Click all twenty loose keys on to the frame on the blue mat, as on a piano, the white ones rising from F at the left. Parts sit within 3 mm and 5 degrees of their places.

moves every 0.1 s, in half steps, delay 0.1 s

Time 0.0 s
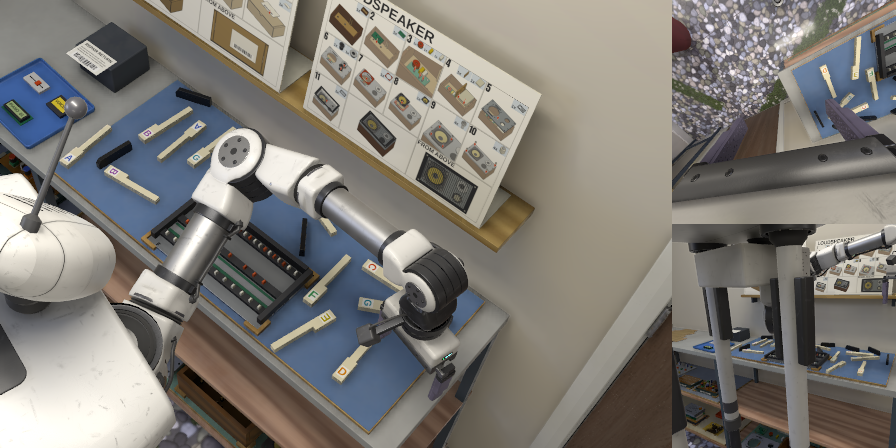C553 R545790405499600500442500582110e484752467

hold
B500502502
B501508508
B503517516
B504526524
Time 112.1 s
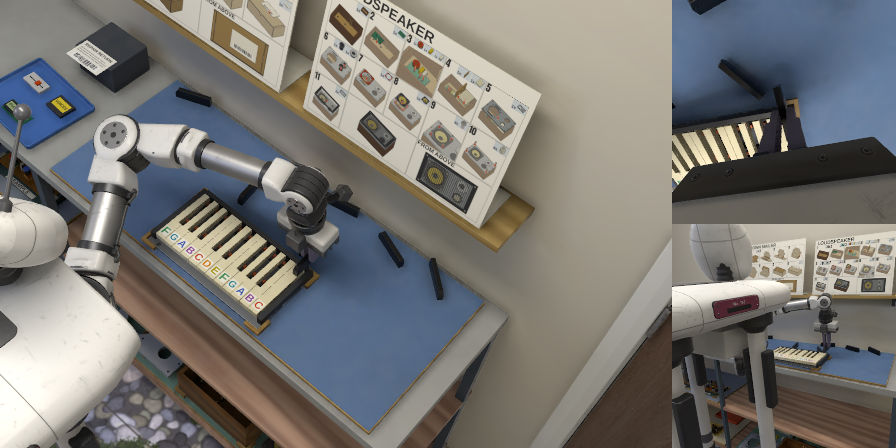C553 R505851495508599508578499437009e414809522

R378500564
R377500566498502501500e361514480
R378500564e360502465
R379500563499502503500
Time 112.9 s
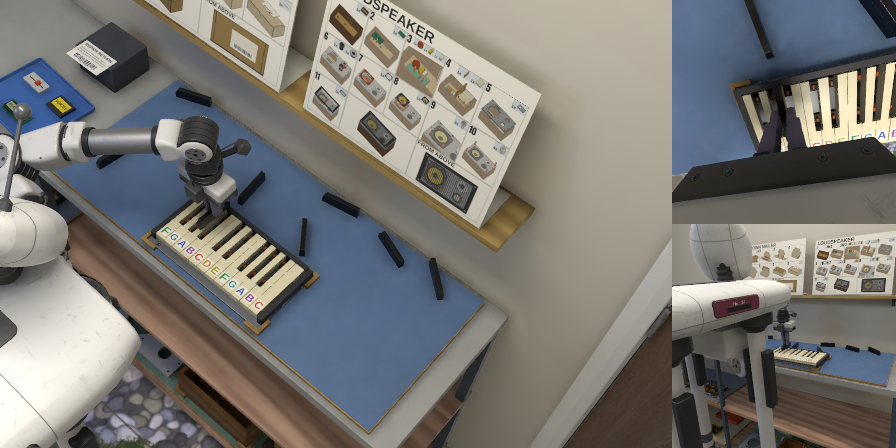C553 R458852520507600507576499435009e365814510

R475506513e477508487
R491504505
hold
hold
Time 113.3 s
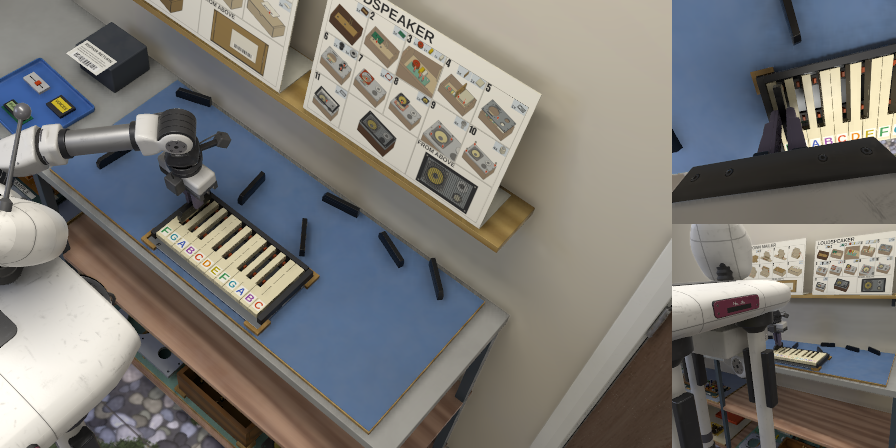C553 R453853522507599507576499435009e362815508

R504506500501500502500
R507512501
R507512501
R503508501
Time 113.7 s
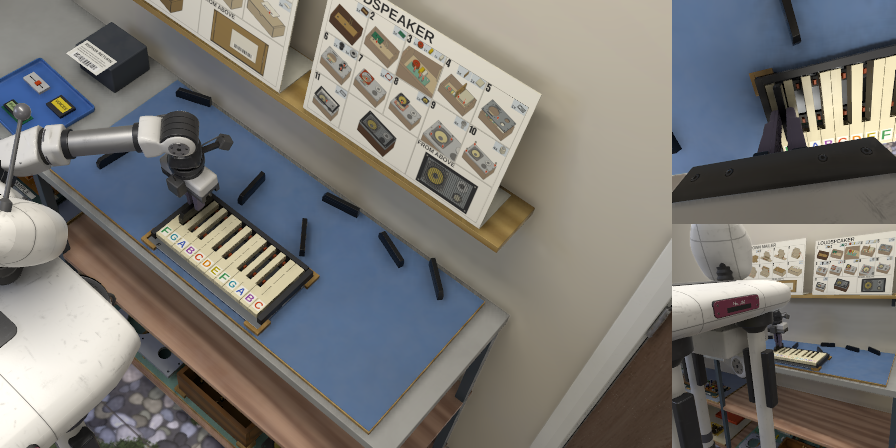C553 R454855522506600507576500434009e363815508

hold
R500504500
R500508500
R500514500
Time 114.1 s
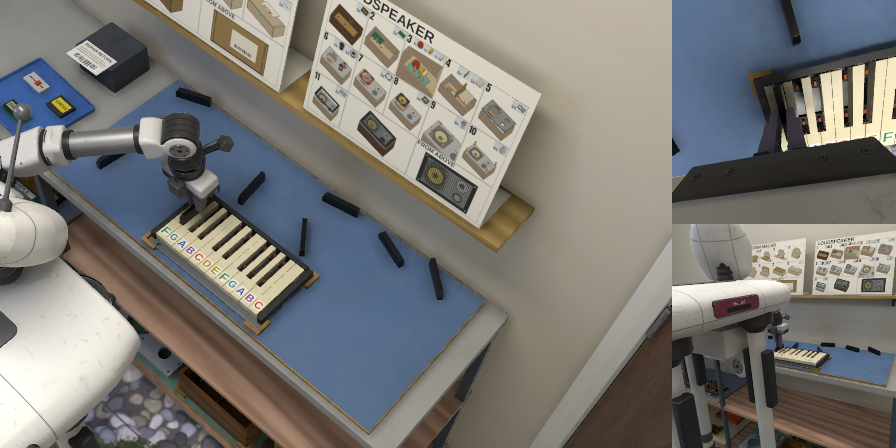C553 R454856522506600508576500434009e363815509

R500522500
R500526500
R500518500
R498516501
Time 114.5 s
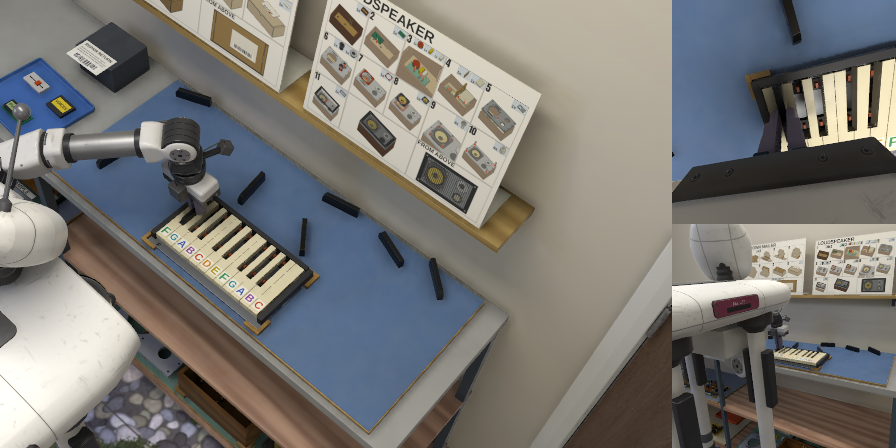C553 R454858522507599508576500434009e363816509

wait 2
R500508500500500500510
R500502500500500500505
hold
R500500500
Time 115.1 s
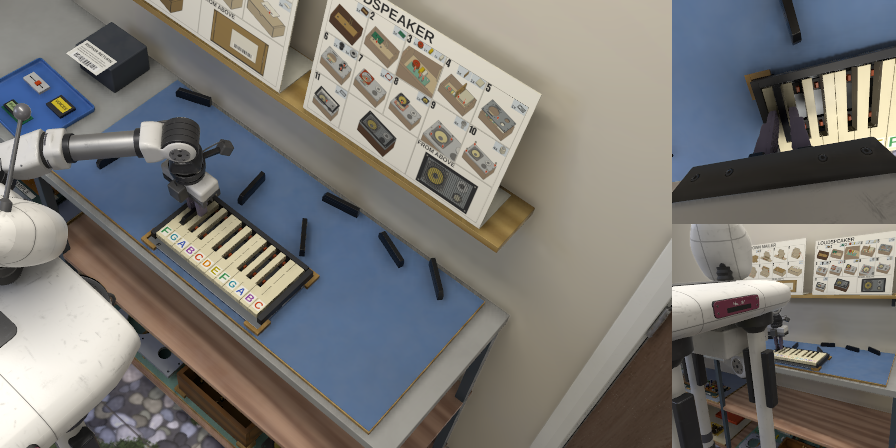C553 R454858522507599507576499434019e362817509

hold
hold
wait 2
R500486500
R498476501
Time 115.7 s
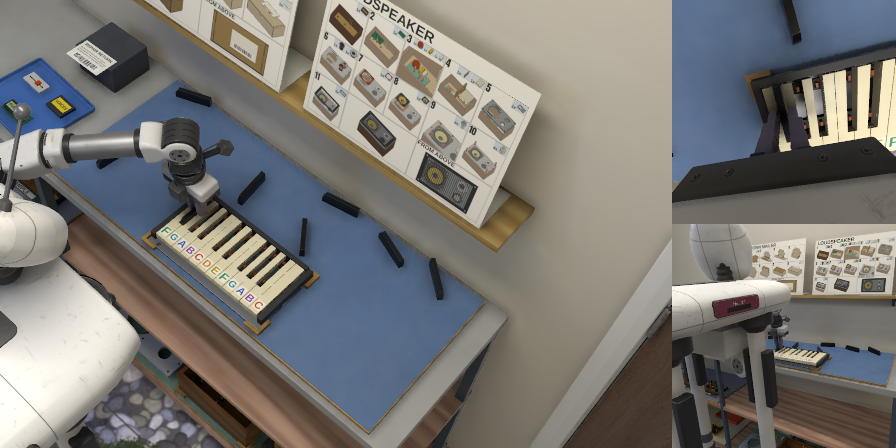C553 R454858522507599507576500434014e362817509

R489476508
R473490521498502501510
R444498545497504504500
R421502564496504505500e455504465
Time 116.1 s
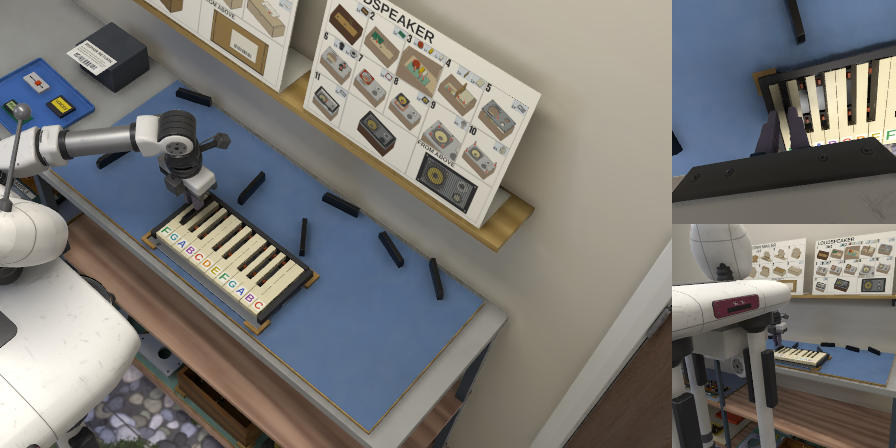C553 R452855524507600507575500434014e361816507

R404506579496504505500e449492454
R397508583496506505500e453498457
R394510587496508505500e464500465
R393512585496506505500e474486468
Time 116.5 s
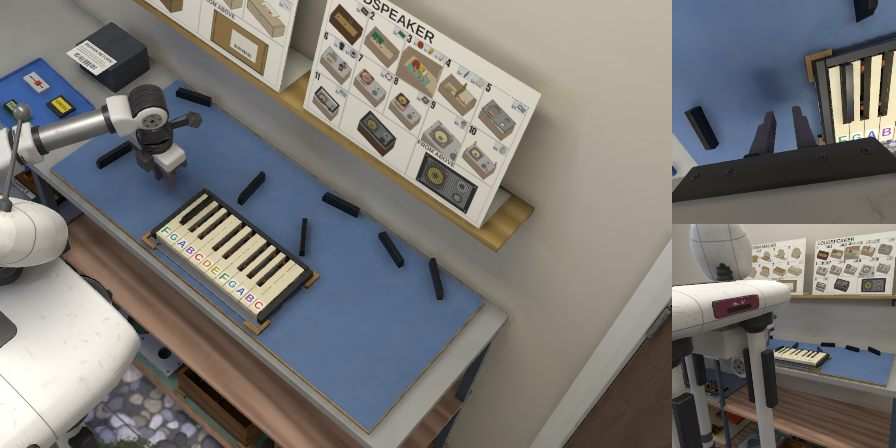C553 R434856539504600504573500432024e352816500

R397510583496506505500e484486477
R405508577496506505500
R426508561497504504500
R451506541500502504500
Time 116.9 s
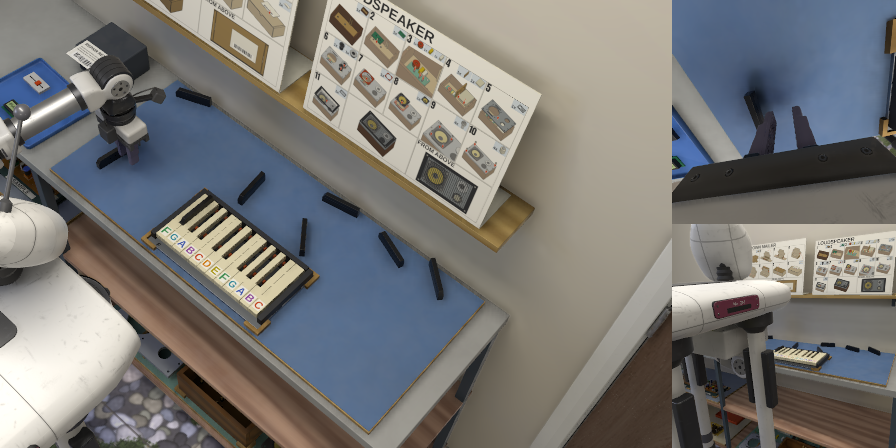C553 R414858555502600500570499428024e348815495

R476502519
hold
R498500501500500500500
hold
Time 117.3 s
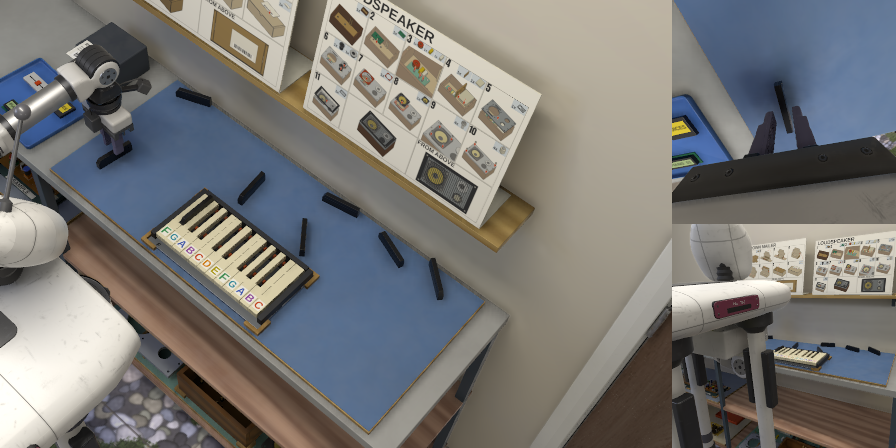C553 R407858561500600500569500428024e348815496

hold
R502508499
R502516499
R501522497
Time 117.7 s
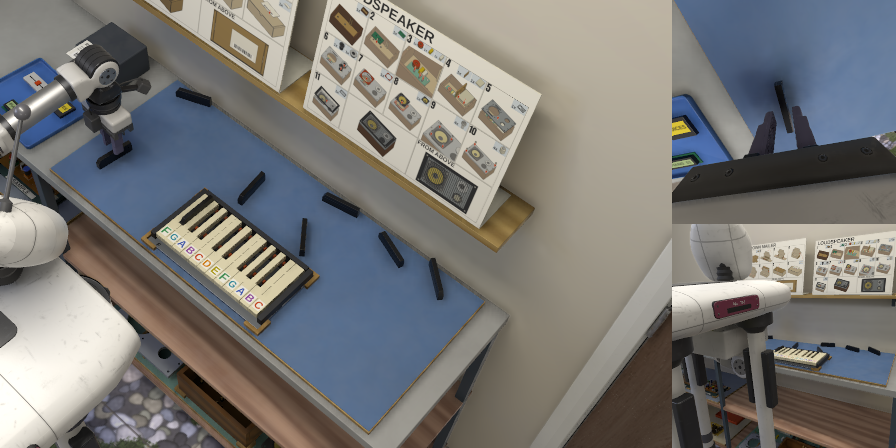C553 R407859561500600500569499428024e348816496

R499518498
R500512500
hold
hold
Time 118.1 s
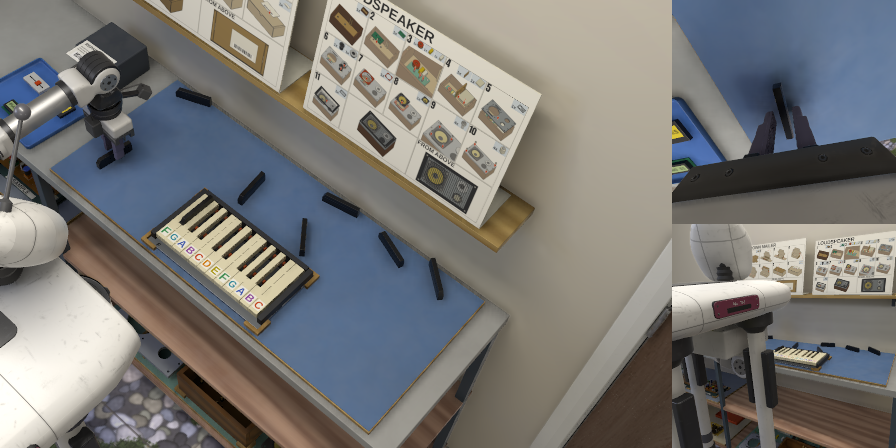C553 R407862561500600500569499428024e347818496

R500500500500500500476
hold
hold
hold
hold
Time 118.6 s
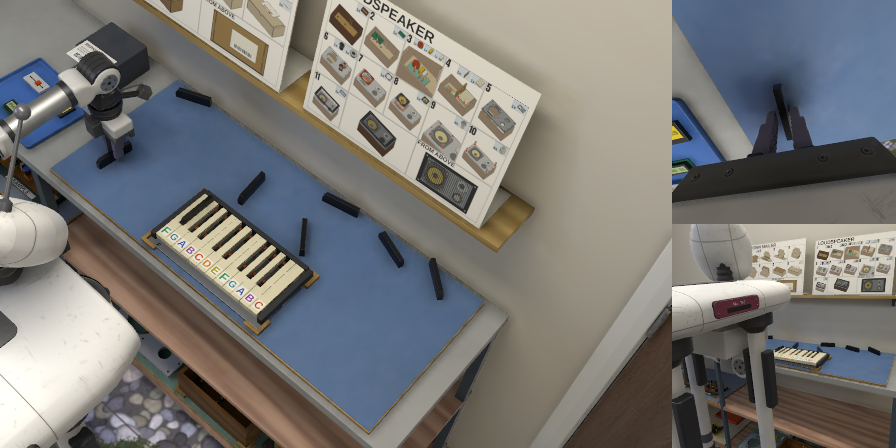C553 R407863561500600499569499428012e347818496

hold
R502498499
R503492496
R509484491
R526474477500498500500
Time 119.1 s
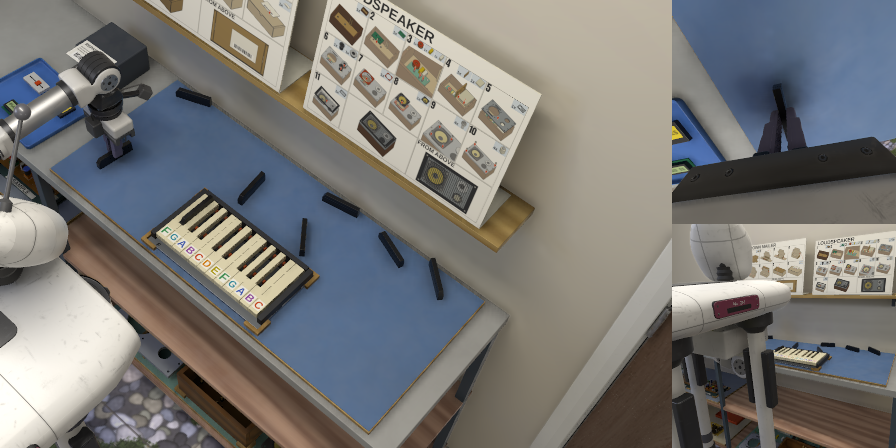C553 R408862561500600500569499428009e347817496

R548470462500496500500
R570472443
R584476431498496501500
R592478425500496500500
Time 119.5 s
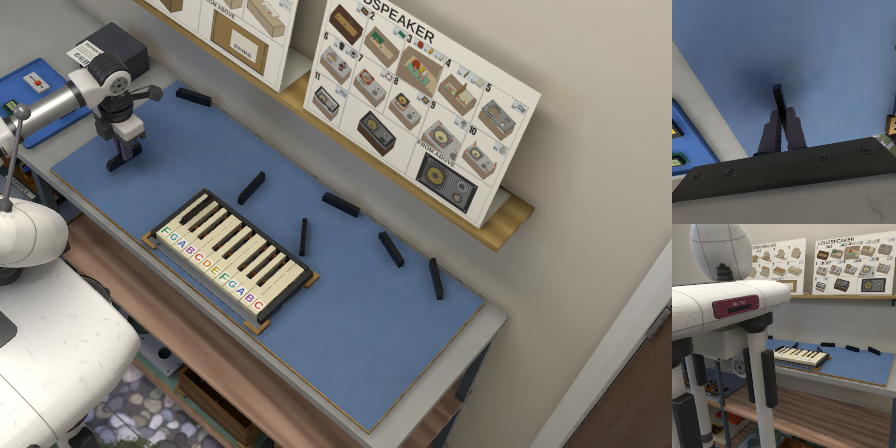C553 R416857553500600500570500429009e349813496

R594478424500494500500
R594478424499494498500
R594480424
R593482422499496498500
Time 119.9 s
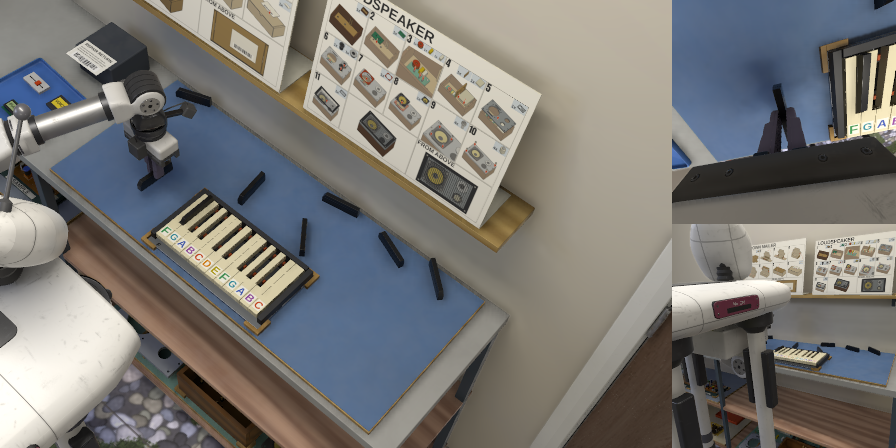C553 R434852538500600500573500432009e355807499

R592486425500496500500
R580500433500496500500
R566512445497496499500
R542520464e528510524
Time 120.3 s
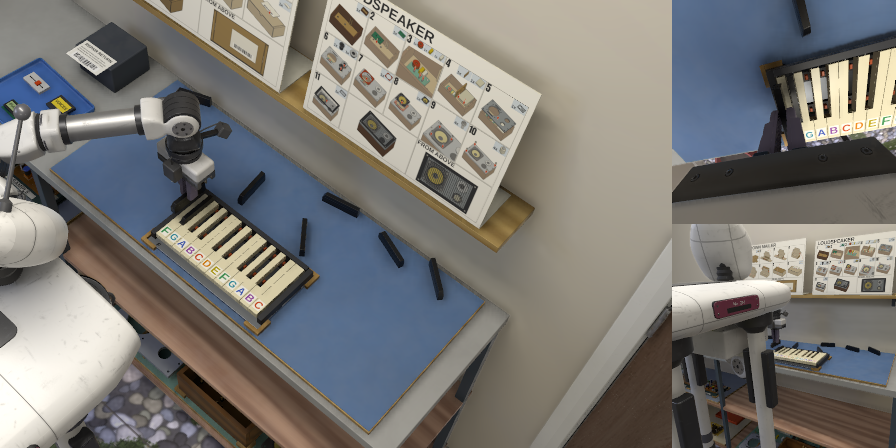C553 R452850523499600500575501434009e365801504

R522518482e516522521
R508512494e505520513
R502504499e501508506
hold
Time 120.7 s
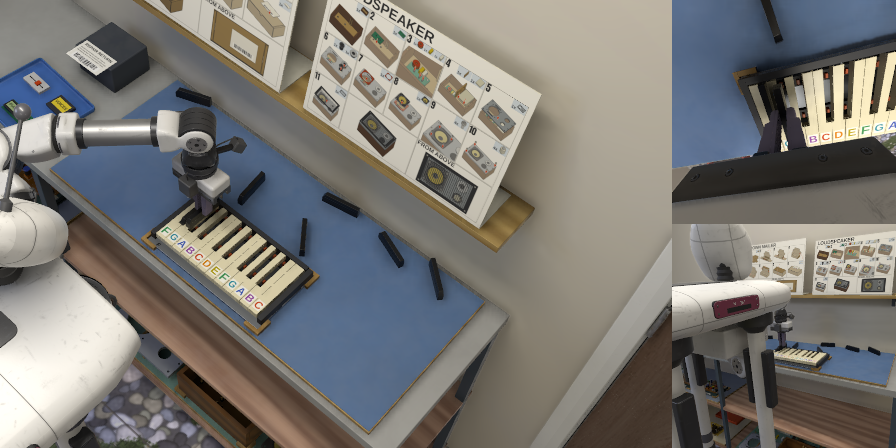C553 R458853518500600499576499435009e369803508

hold
hold
R503506501503500501500
R508512503504500503500
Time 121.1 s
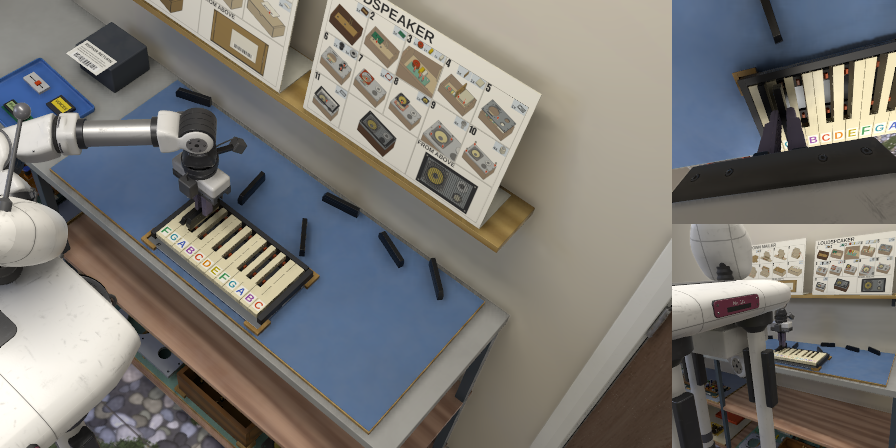C553 R458853518500600499576499435009e369803508

R507512501
R503506501501500502500
R500504500
hold
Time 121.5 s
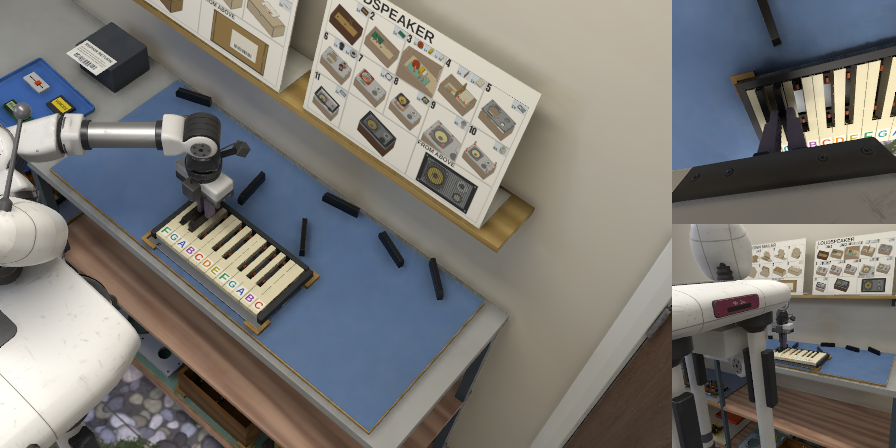C553 R459855519499600500576501434009e370803509

R500508500
R500512500
R500522500
R500526500
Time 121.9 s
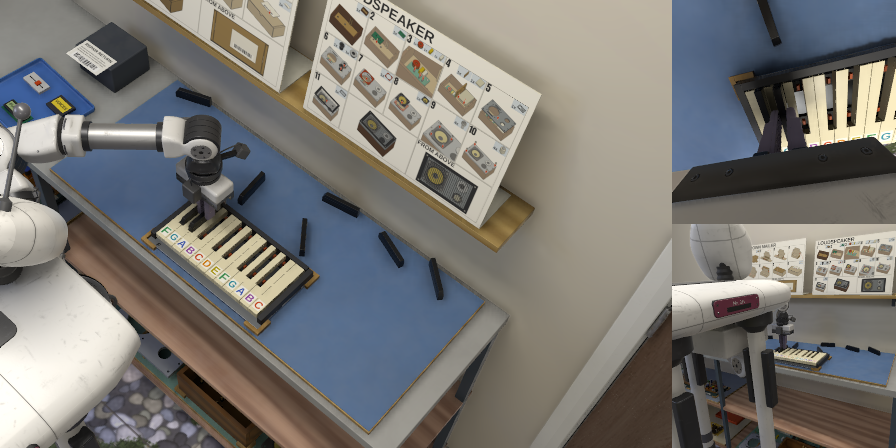C553 R459857519499600500576501434009e370803509

R500520500
R498514501
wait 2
R500508500500500500510
R500502500500500500505
hold
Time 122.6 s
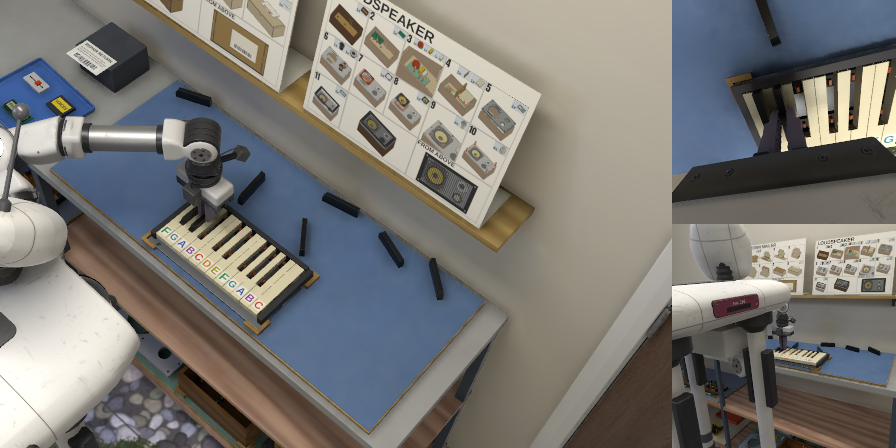C553 R459858518499600500576501435009e370804510

hold
hold
hold
hold
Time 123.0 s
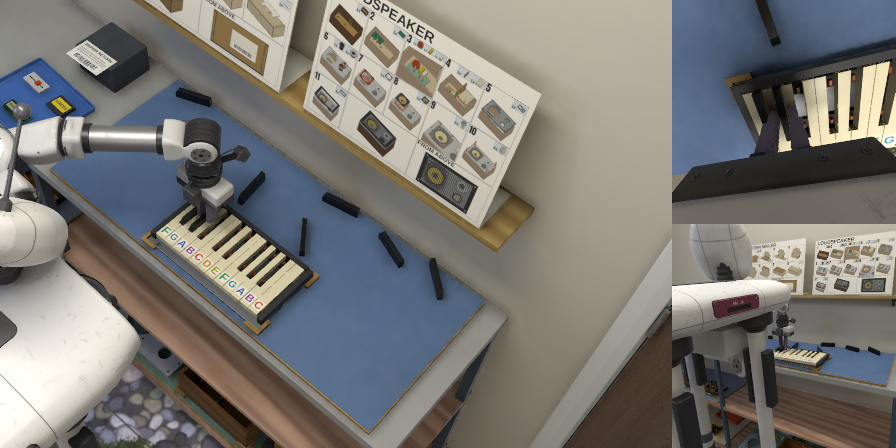C553 R459859518499600500576501435014e370804509

hold
R500486500
R501474502
R510476511502498499500
R524488524504496495510
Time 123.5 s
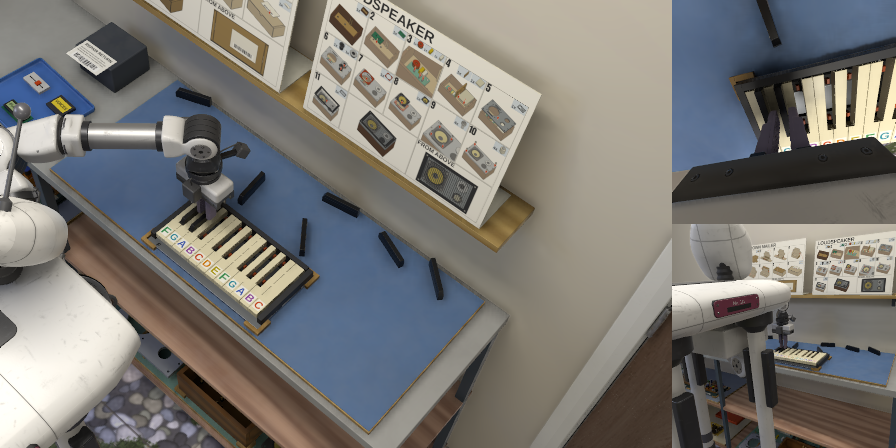C553 R459855519499600500576501435014e370803509

R546498550509492491500
R566502574514488488500e544524533
R577510586518486486500e556542543
R578516585518486486500e556538538
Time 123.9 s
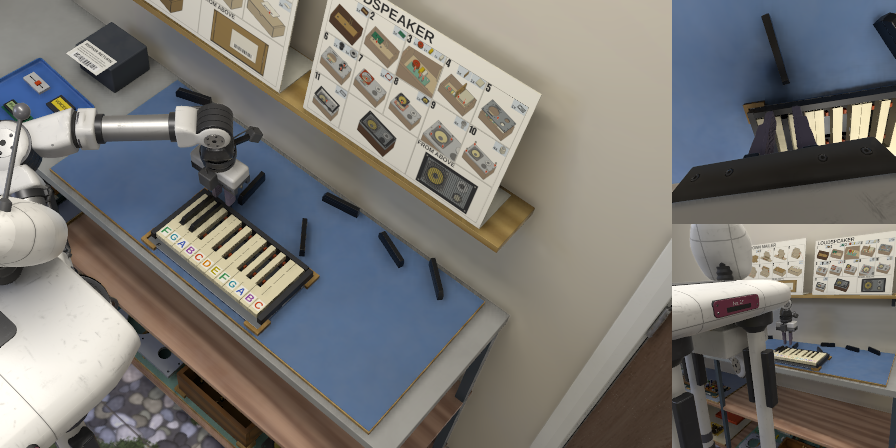C553 R469855530505600507580501439024e376804512

R563516569514488488500
R542510546511492492500
R521506523
hold
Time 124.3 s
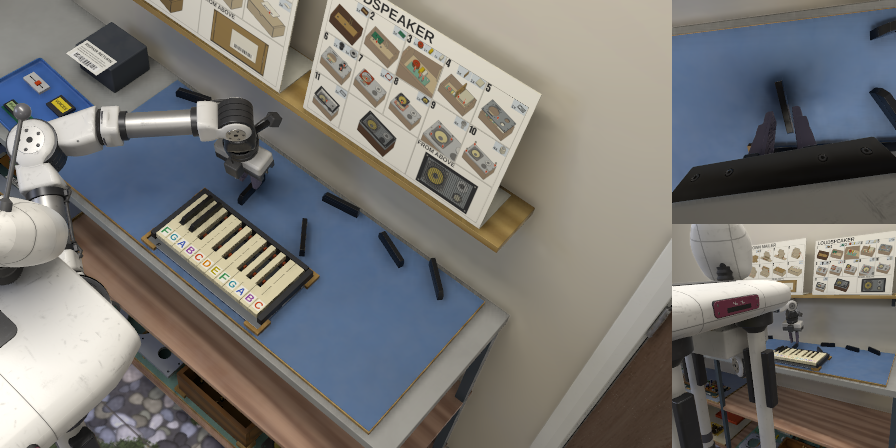C553 R481858542511598517584500445024e386809518

hold
R498500501
hold
R500504500
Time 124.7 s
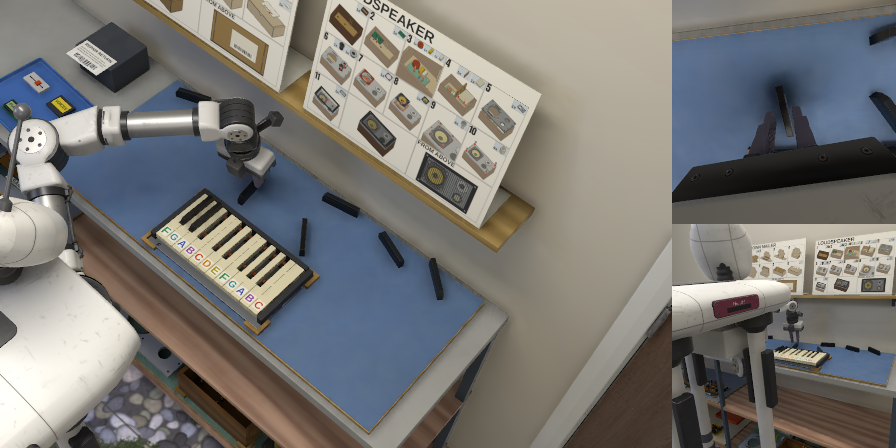C553 R481858542511598517584500445024e386809518

R501512497
R501518497
R499520498
R500516500
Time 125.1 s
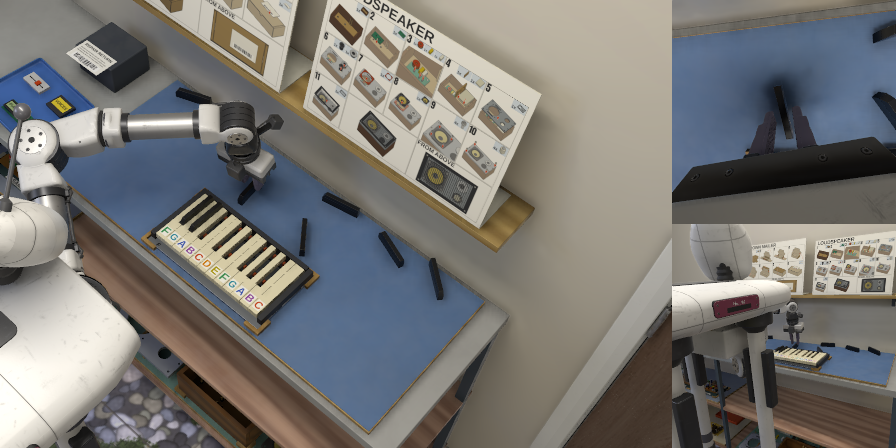C553 R481860542511598517584500445024e386810518

hold
R500502500
hold
R500500500499498498476
R500500500
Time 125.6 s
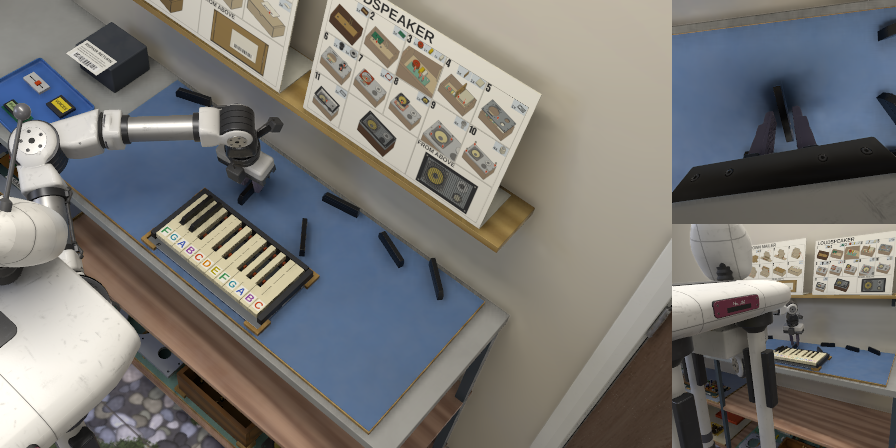C553 R481862542511598517584500445024e386811519

R500500500500500500500
hold
hold
hold
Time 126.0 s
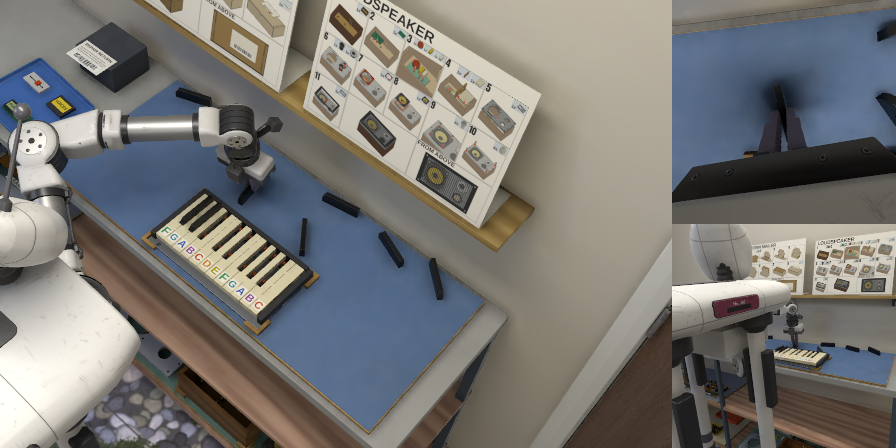C553 R481862542511598517584500446009e385811519

R499494498
R495484494
R489468483500502500500
R479452468500504500500
R466448448500508500500
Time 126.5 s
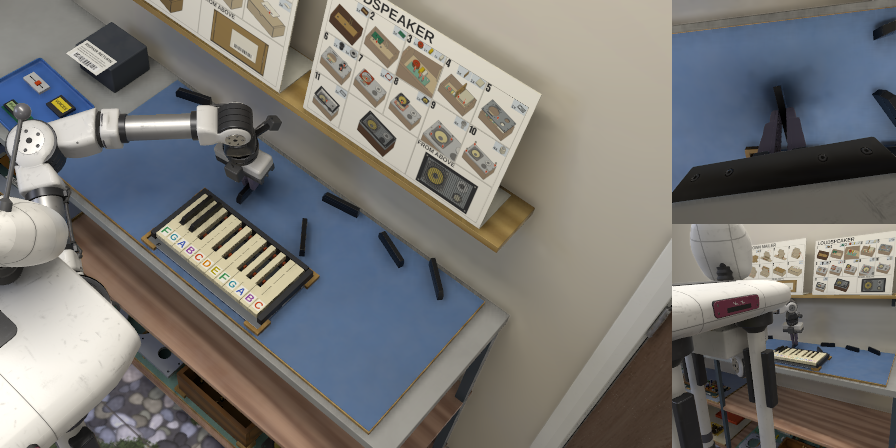C553 R480859540511598517584500445009e384809518

R452456426500512500500
R443476412498514501500
R439498405498514501500
R447512419498510501500
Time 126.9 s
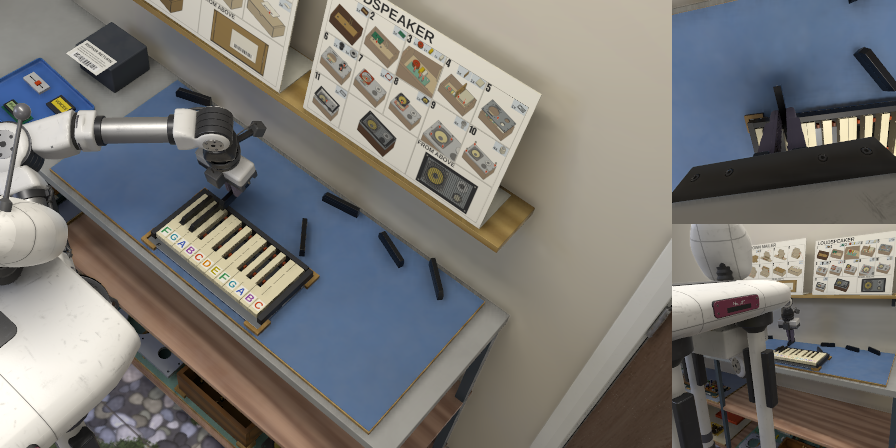C553 R471850527513598517580500439009e375806512

R462516441498508501500
R481512467
R493508486
hold
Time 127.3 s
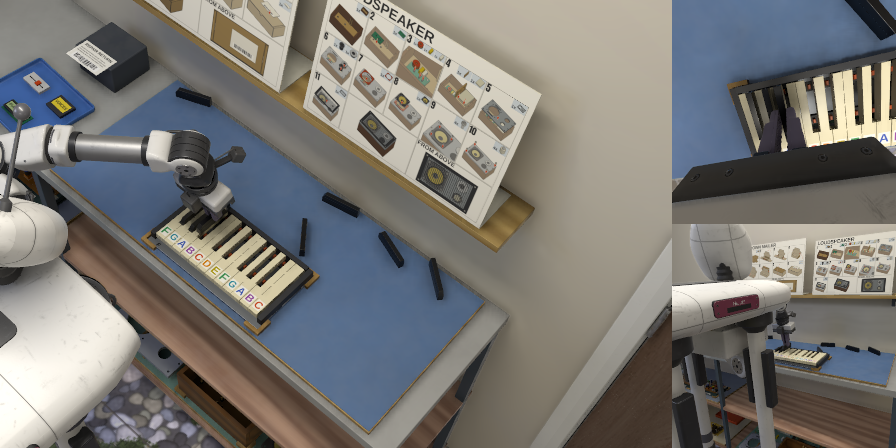C553 R463852515513598515576500435009e366807508

hold
R500500500
hold
R503506501499500498500
R507510501498502496500
